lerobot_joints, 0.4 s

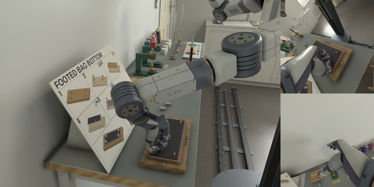R joints 39 64 4 117 -113 83 -91, 544 -362 458, 49 66 -57, 75 -65 -11, 96, tips 15 -12 123, 21 106 124, 4 106 125, -13 107 122, -28 104 102. L joints 69 33 -79 18 105 -105 -147, 559 423 42, 0 0 -100, 65 76 0, 15, tips 14 -32 124, 24 -62 125, 6 -62 125, -10 -43 56, -22 -42 51. Torso joints 782. Base. Camera 576 1036 515, 5 -90 -43, -100 -6 2
{"right_j1.pos": 38.8, "right_j2.pos": 64.0, "right_j3.pos": 3.5, "right_j4.pos": 116.5, "right_j5.pos": -112.8, "right_j6.pos": 83.4, "right_j7.pos": -90.8, "right_grip.pos": 100, "right_thumb_x.pos": 14.9, "right_thumb_y.pos": -12.0, "right_thumb_z.pos": 123.1, "right_index_x.pos": 21.1, "right_index_y.pos": 105.6, "right_index_z.pos": 124.2, "right_middle_x.pos": 3.9, "right_middle_y.pos": 106.3, "right_middle_z.pos": 125.3, "right_ring_x.pos": -12.5, "right_ring_y.pos": 106.7, "right_ring_z.pos": 121.6, "right_little_x.pos": -28.1, "right_little_y.pos": 104.4, "right_little_z.pos": 102.2, "left_j1.pos": 69.2, "left_j2.pos": 32.6, "left_j3.pos": -78.8, "left_j4.pos": 18.0, "left_j5.pos": 105.2, "left_j6.pos": -104.6, "left_j7.pos": -146.6, "left_grip.pos": 16, "left_thumb_x.pos": 14.4, "left_thumb_y.pos": -32.0, "left_thumb_z.pos": 123.9, "left_index_x.pos": 23.6, "left_index_y.pos": -62.2, "left_index_z.pos": 124.5, "left_middle_x.pos": 5.7, "left_middle_y.pos": -62.4, "left_middle_z.pos": 124.7, "left_ring_x.pos": -10.5, "left_ring_y.pos": -42.8, "left_ring_z.pos": 56.0, "left_little_x.pos": -22.0, "left_little_y.pos": -41.6, "left_little_z.pos": 51.1, "t1.pos": 782.0, "forward.pos": 0.0, "left.pos": 0.0, "turn_left.pos": 0.0}

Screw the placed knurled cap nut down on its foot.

{"right_j1.pos": 38.8, "right_j2.pos": 64.1, "right_j3.pos": 3.5, "right_j4.pos": 116.6, "right_j5.pos": -112.8, "right_j6.pos": 83.5, "right_j7.pos": -90.7, "right_grip.pos": 100, "right_thumb_x.pos": 14.9, "right_thumb_y.pos": -12.0, "right_thumb_z.pos": 123.1, "right_index_x.pos": 21.1, "right_index_y.pos": 105.6, "right_index_z.pos": 124.3, "right_middle_x.pos": 3.9, "right_middle_y.pos": 106.3, "right_middle_z.pos": 125.3, "right_ring_x.pos": -12.6, "right_ring_y.pos": 106.7, "right_ring_z.pos": 121.6, "right_little_x.pos": -28.2, "right_little_y.pos": 104.3, "right_little_z.pos": 102.2, "left_j1.pos": 61.6, "left_j2.pos": 50.0, "left_j3.pos": -72.4, "left_j4.pos": 45.3, "left_j5.pos": 116.9, "left_j6.pos": -83.8, "left_j7.pos": -108.4, "left_grip.pos": 23, "left_thumb_x.pos": 14.6, "left_thumb_y.pos": -28.7, "left_thumb_z.pos": 124.0, "left_index_x.pos": 23.5, "left_index_y.pos": -64.7, "left_index_z.pos": 124.5, "left_middle_x.pos": 5.7, "left_middle_y.pos": -65.4, "left_middle_z.pos": 124.7, "left_ring_x.pos": -10.2, "left_ring_y.pos": -42.5, "left_ring_z.pos": 56.0, "left_little_x.pos": -21.4, "left_little_y.pos": -40.9, "left_little_z.pos": 51.3, "t1.pos": 781.9, "forward.pos": 0.0, "left.pos": 0.0, "turn_left.pos": 0.0}
